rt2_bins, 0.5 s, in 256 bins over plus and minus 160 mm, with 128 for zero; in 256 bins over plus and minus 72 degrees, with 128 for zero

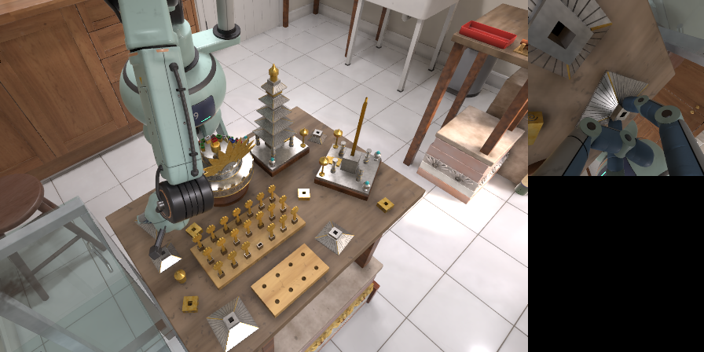R 356 -212 22, -57 -22 -80, -74 -29 61, 28, tips 0 29 102, 17 8 148, -17 8 148. Base. Camera 856 -201 655, -57 31 -76, 51 86 -3

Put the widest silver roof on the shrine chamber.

0 161 142 185 136 122 146 232 128 128 128 128 128 128 128 128 128 128 128 128
